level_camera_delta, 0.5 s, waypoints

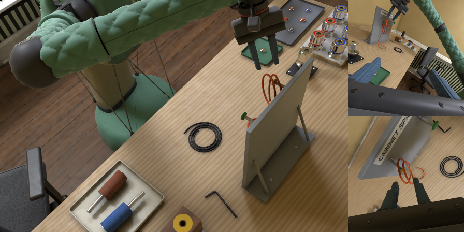R 149 620 603, 23 91 -35, -97 19 -15, 33. L 185 680 1073, -42 12 -90, -90 -20 39, 110. Camera 878, -10 80 59, 99 13 0

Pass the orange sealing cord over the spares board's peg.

R508533491500490501500 L500500501500500500500
